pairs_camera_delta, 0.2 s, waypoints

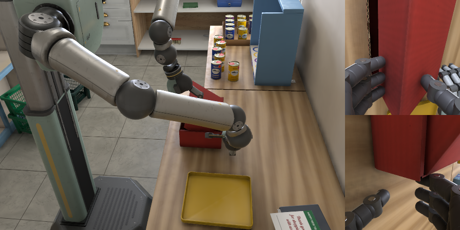R 213 85 1223, 7 11 99, -1 -99 11, 34, tips 0 -27 145, 23 25 147, 0 25 146, -23 25 147. L 67 -24 1238, 39 78 49, 91 -24 -34, 47, tips 0 34 145, 23 -31 147, 0 -31 146, -23 -31 147. Base. Camera 1642, -5 -81 -58

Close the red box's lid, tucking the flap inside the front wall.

R: position x=+1 y=+0 z=+0 grip=-1 thumb thumb_x=+0 thumb_y=+0 thumb_z=+0 index index_x=+0 index_y=+0 index_z=+0 middle middle_x=+0 middle_y=+0 middle_z=+0 ring ring_x=+0 ring_y=+0 ring_z=+0 | L: position x=-2 y=+9 z=+8 rotation rx=-0.4 ry=+1.5 rz=-2.5 grip=-3 thumb thumb_x=+0 thumb_y=-2 thumb_z=+0 index index_x=+0 index_y=+2 index_z=+0 middle middle_x=+0 middle_y=+1 middle_z=+0 ring ring_x=+0 ring_y=+1 ring_z=+0 | base forward=+0 left=+0 turn_left=+0.0
